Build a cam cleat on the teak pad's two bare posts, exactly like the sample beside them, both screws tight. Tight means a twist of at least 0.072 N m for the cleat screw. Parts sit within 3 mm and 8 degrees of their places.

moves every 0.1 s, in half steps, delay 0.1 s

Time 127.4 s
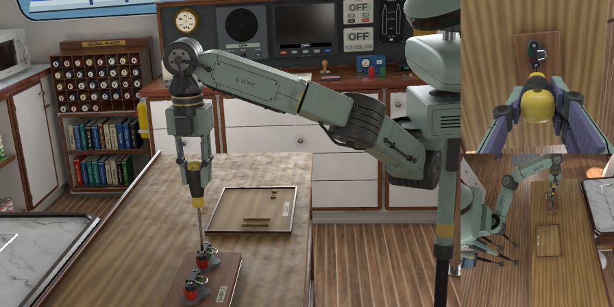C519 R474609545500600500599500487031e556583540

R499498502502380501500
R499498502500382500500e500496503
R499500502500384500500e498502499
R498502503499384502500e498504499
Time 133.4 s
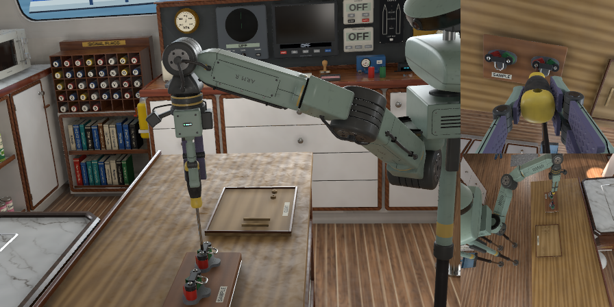C519 R473609546500600500488500599031e557581541

R498500499499384502500e499500502
R498498499500382500500e496500502
R498500499500382500500e496500502
R498500499500382500500e499500502
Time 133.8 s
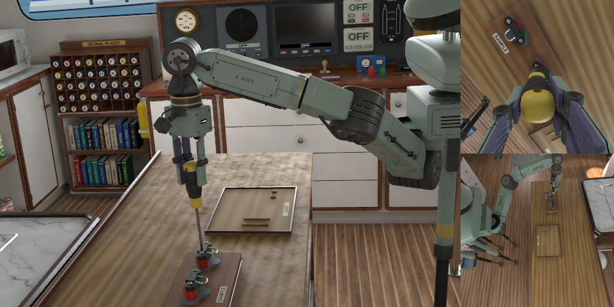C519 R473609545500600500417500556031e556581541

R500502497500388500500e500500500
R500506497500430500500
R500512500500482500500
R500510503500542500500
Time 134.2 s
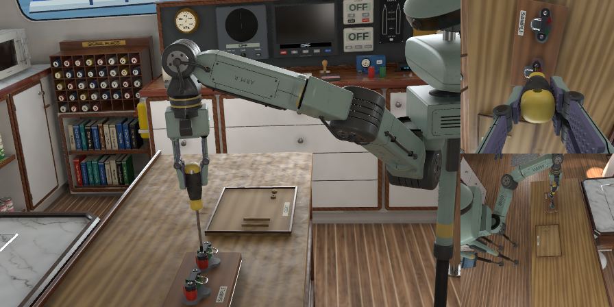C519 R472610545500600500400500497031e556581541

R500506503500590500500
R500504503501616498500
R502504501501620498500
R502504501501620498500
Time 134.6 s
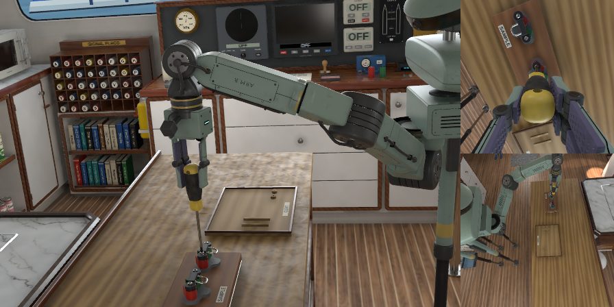C519 R473610545500600499417500556031e556584540

R503504500501622498500
R503504500501618498500
R503504500501620498500
R503504500501622498500
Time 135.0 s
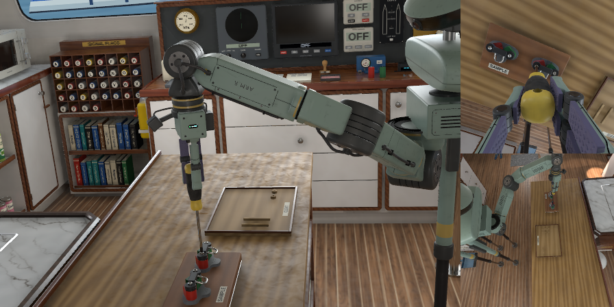C519 R473610546499600499487501599031e555587538

R501504498500622497500
R501504498500620497500
R501504498500622497500e497506498
R502504497501620498500e501500498
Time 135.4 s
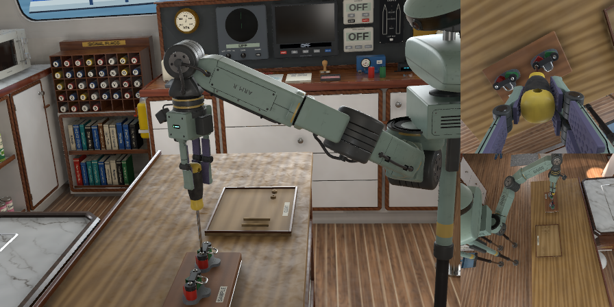C519 R473610546499600499567501574031e554590537

R501504496501620498500e503500500
R500504497500620497500
R500504497500622497500e499500502
R500504497500622497500
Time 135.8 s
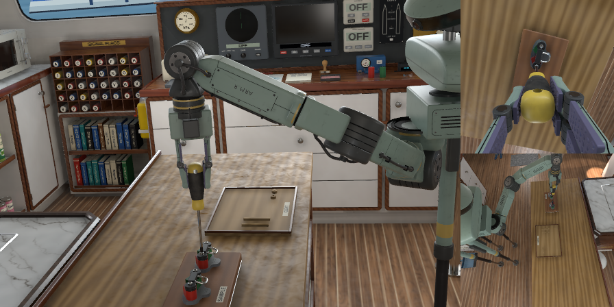C519 R474610545500600500600500498031e554590537

R500504497501620498500e500500500
R498504499500620497500
R498504499498620499500e499498502
R498504499500620500500e500498500
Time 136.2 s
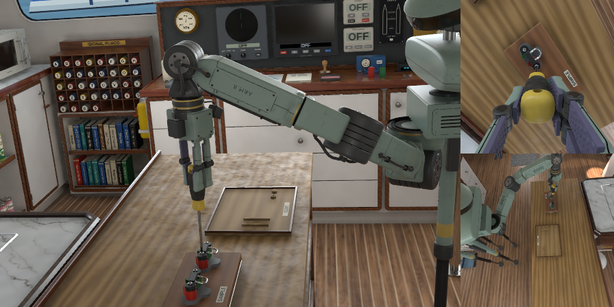C519 R473610545500600500563500423031e553590537

R498504499501612498500
R498504499500574497500e499500502
hold
hold
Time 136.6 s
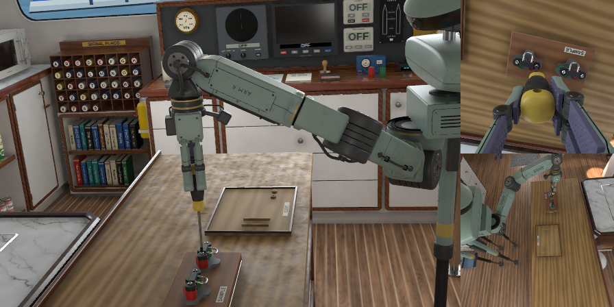C519 R473610544500600500505500400031e553590537

hold
R498498499
R500492500500494500500
R502490501500454500500e506484509
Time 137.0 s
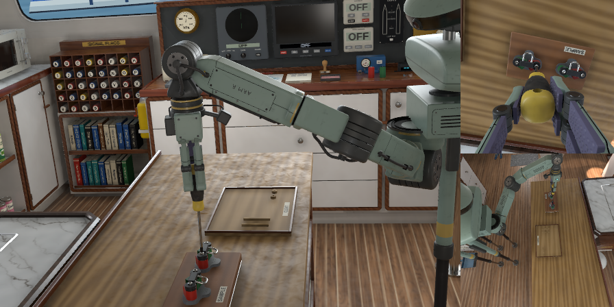C519 R473610544500600500505500400031e553590537

R502494501499410502500e510480507
R502498501500388500500
R502500501500382500500
R503500500500382500500
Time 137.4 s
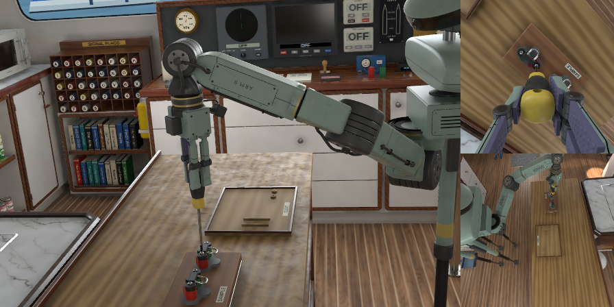C519 R473609545500600500564500423031e554587539

R502498501499382502500
R502498501499384502500
R500500503500384500500
R500500503500380500500
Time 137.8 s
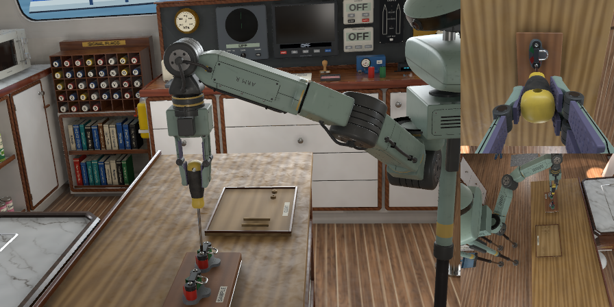C519 R474609545500600499600500498031e556584540

R499498504500382500500
R500498503499382502500e503494502
R499500502499382502500
R497502500500380500500e498502499
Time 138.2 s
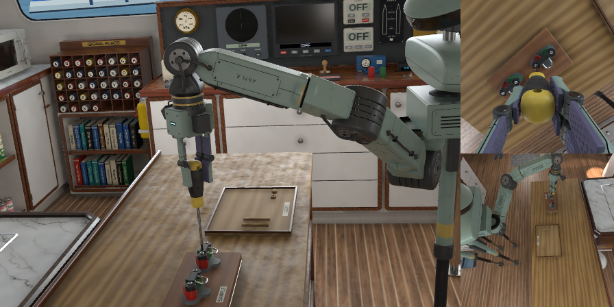C519 R474609546500600500567500574031e557581541

R497498500500382500500e496504499
R497498500500382500500e494504501
R498500499500382500500e499502502
R498500499499380502500e499500502
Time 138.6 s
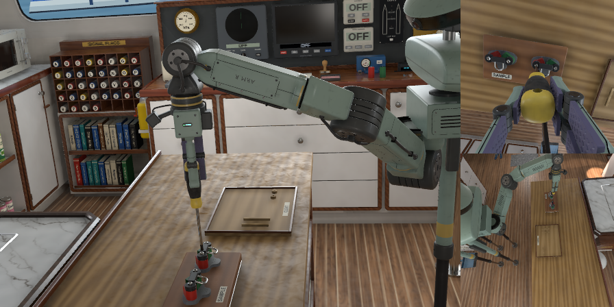C519 R473609546500600500489500599031e557581541

R498500499499380502500e500498500
R498500499500382500500e497500500
R498500499500382500500e496500502
R498500499500382500500e497500500
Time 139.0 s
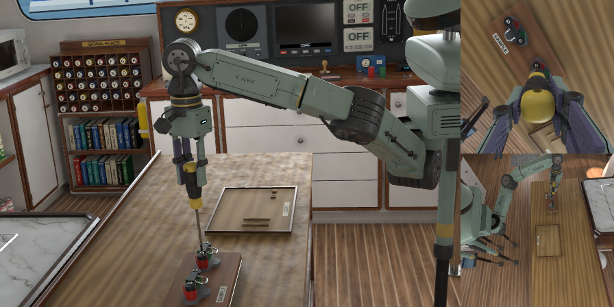C519 R473609545500600500418500557031e556581541

R500500497500388500500e500500500
R501506498500428500500
R500512500500480500500
R499510502500544500500
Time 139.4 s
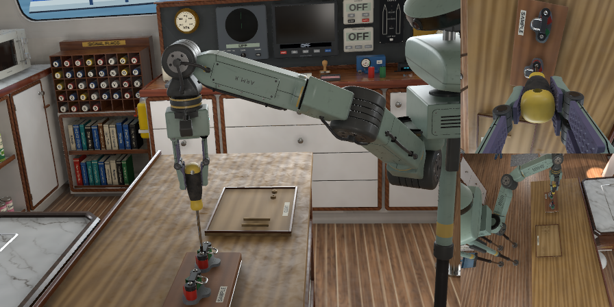C519 R473610545500600500400500496031e556581541

R500504503500592500500
R500504503501614498500
R502504501501620498500
R502504501501620498500
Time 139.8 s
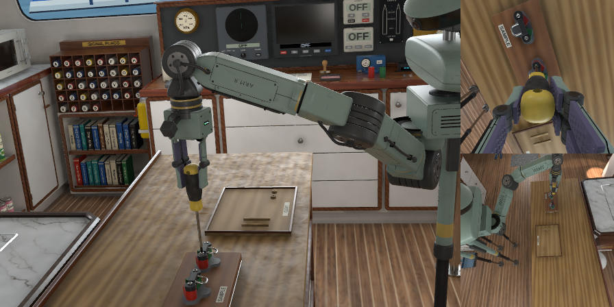C519 R473611545500600499417500555031e556584540

R502504501501622498500
R503504500501624498500
R503504500501622498500
R503504500501622498500
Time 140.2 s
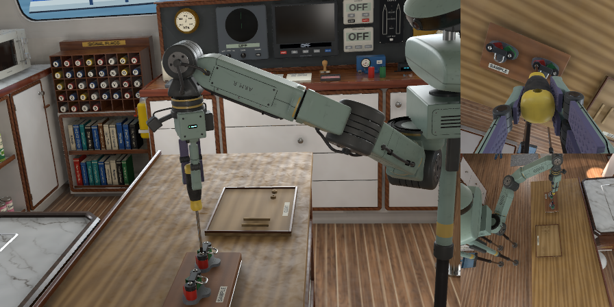C519 R473611546500600499488501599031e555587538

R503504500501622498500
R501504498501622498500
R502504497501622498500e497506498
R502504497501620498500
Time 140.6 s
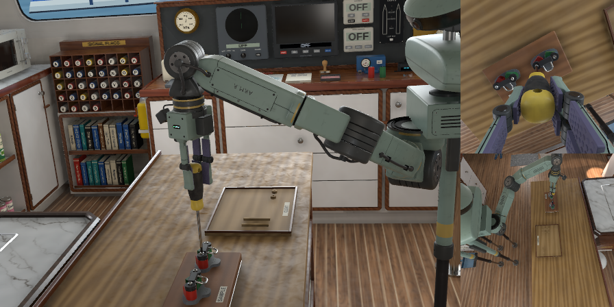C519 R473611545499600499568501574031e554590537

R501504498501618498500e500500500
R500504497500618497500
R500504497500620497500e499498502
R500504497500622497500
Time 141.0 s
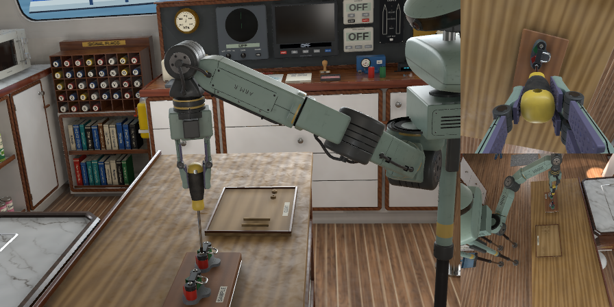C519 R474611545499600500600501498031e554591537

R500504497500620497500e499498502
R498504499500618497500
R498504499501618498500e499498502
R498504499501620498500
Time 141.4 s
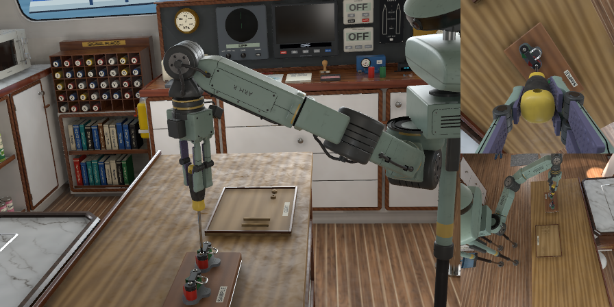C519 R473611545500600500564500423031e553591537

R498504499501614498500e499498502
R498498499498572499500
R500492500498522499500
R500490500498458499500e502484511
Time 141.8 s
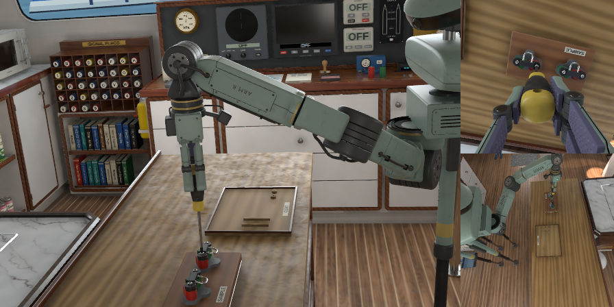C519 R473610544500600500506500400031e553590537

R502494501497410500500e509480509
R502498501499388502500
R502500501500384503500
R502500501502384501500
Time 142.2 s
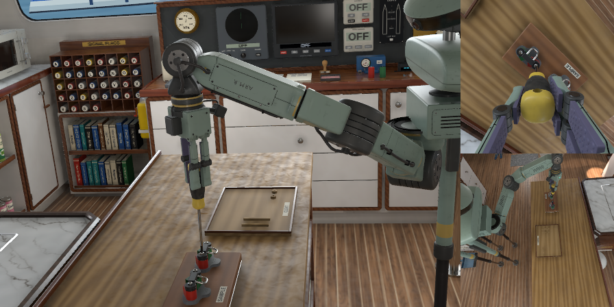C519 R473609545500600499564499423031e554587539

R503498502500382500500
R502498501500382500500
R502500501500382500500e510476510
R500500503500382500500
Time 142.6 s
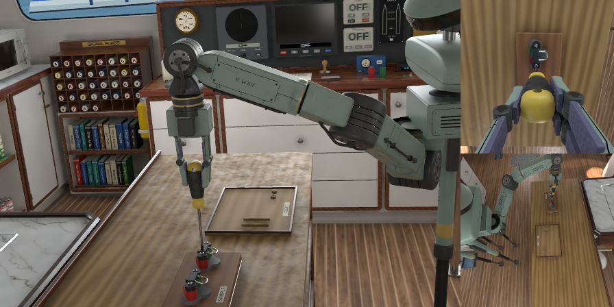C519 R474610545500600500600500498031e556584540

R499498504499382502500e504490505
R499498502499380502500
R497500500500382500500e500504500
R499500502500382500500e496504499
